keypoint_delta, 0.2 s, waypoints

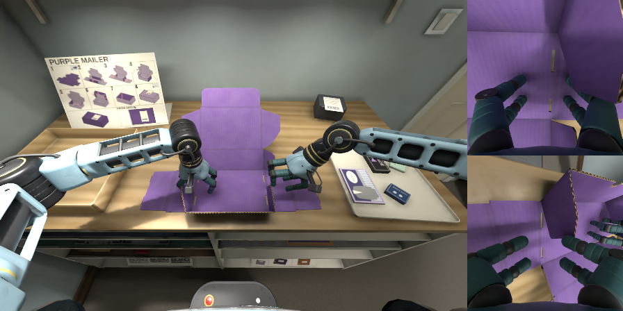R 133 448 280, -50 86 -2, -86 -50 -2, 42, tips 19 -29 113, 19 29 113, -19 29 113, -19 -28 113. L -116 491 296, 0 100 0, -100 0 -2, 58, tips 18 38 131, 19 -36 131, -19 -38 131, -19 38 131. Base. Head 0 49. Camera 508, 0 75 66, 100 0 0

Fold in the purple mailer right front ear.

R467458519598507508591557509t500500499i500501500m500501500r500499500 L499511499485501500518500500t500503500i500487500m500499500r500497500 B500500500 E500499
